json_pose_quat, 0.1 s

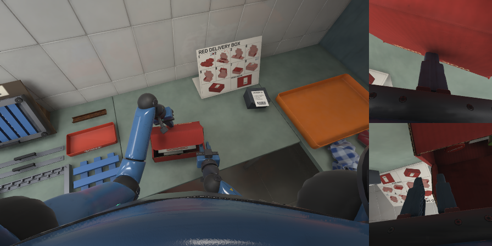R 388 -123 128, 87 -1 -48, 3 100 3, 22. L 504 30 153, 8 -34 -94, -5 94 -34, 0. Base. Head -5 61. Camera 95 -5 888, 49 -4 -87, -8 -100 0
{"right": {"position": [0.388, -0.123, 0.128], "rotation": [0.508, 0.020, 0.861, 0.006], "gripper": 0.022}, "left": {"position": [0.504, 0.030, 0.153], "rotation": [0.033, -0.031, 0.984, -0.172], "gripper": 0.000}, "base": [0.000, 0.000, 0.000], "head": [-0.079, 1.061]}

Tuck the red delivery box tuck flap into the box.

{"right": {"position": [0.380, -0.141, 0.139], "rotation": [0.457, -0.005, 0.890, 0.005]}, "left": {"position": [0.503, 0.030, 0.152], "rotation": [0.032, -0.031, 0.984, -0.172]}}
